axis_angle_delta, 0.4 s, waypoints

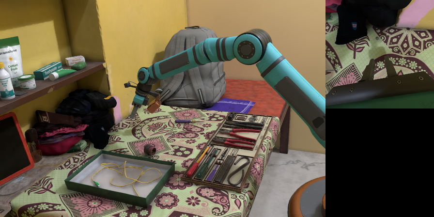R 774 -749 91, 41 -15 -90, -34 -94 0, 28. Base. Camera 931 830 725, -18 -91 -36, -97 23 -8

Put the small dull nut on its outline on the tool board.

position: 7.3 -2.3 -3.7; rotation: -0.10 -0.24 -0.97 7.2
base: 0.0 0.0 0.0
